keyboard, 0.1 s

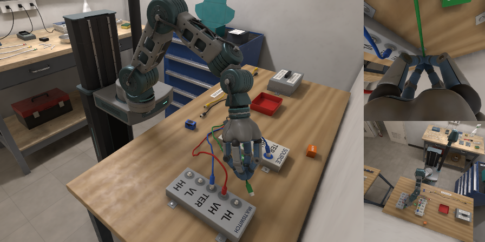R 190 501 449, 12 85 -52, 82 -38 -43, 0, tips 0 -11 157, 11 0 157, 0 8 159, -8 0 159. Base. Camera 583, 1 58 81, 100 -2 0

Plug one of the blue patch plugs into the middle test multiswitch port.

> a1 r19 s3 e1 thumb 0 3 -3 index -4 0 -6 middle 0 -4 -6 ring 4 0 -6
